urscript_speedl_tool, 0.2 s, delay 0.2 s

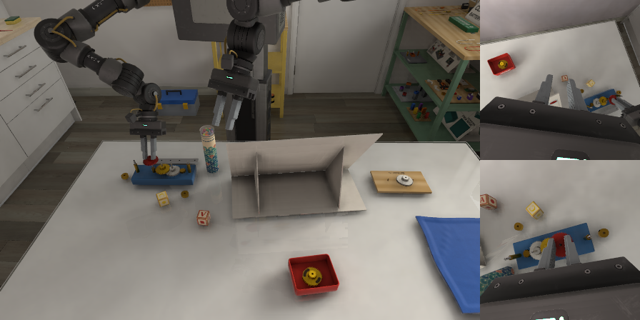R -345 653 806, -6 86 -51, -99 0 11, 18. L -62 413 627, -31 81 -50, -85 0 53, 29. Base. Camera 758, -3 65 76, 100 5 0

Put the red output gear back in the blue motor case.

speedl(in_tool([0.000, 0.000, 0.000, 0.00, 0.00, 0.00]), a=5) # right
rq_move(221) # right
speedl(in_tool([0.000, 0.000, 0.000, 0.00, 0.00, 0.00]), a=5) # left
rq_move(187) # left
set_base([0.000, 0.000, 0.00])
